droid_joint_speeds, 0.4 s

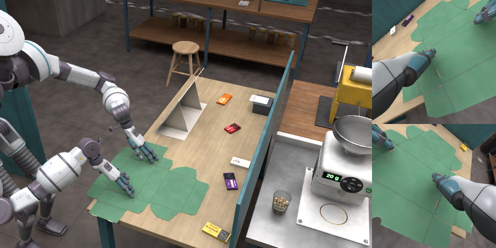R joints 65 30 -55 116 28 -98 60, 621 -27 799, -22 0 -98, 98 0 -22, 36, tips 72 128 91, 38 177 120, 9 190 125. L joints 56 51 -42 120 39 -86 49, 618 232 799, -23 1 -97, -97 -1 23, 36, tips 73 -128 92, 38 -177 119, 4 -191 124. Torso joints 441. Base. Camera 1396 -1085 2135, -27 75 -60, 93 36 3

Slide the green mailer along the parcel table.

[-0.14, 0.26, 0.11, 0.24, 0.06, 0.04, -0.01, 0.83, 0.000, 0.000, 0.000, 0.000, 0.000, 0.000, -0.006, -0.003, 0.003, 0.02, -0.15, -0.13, 0.16, -0.14, -0.18, 0.20, 0.73, 0.000, 0.000, 0.000, 0.000, 0.000, 0.000, 0.004, 0.003, 0.004, -0.002, 0.000, 0.000, 0.000]
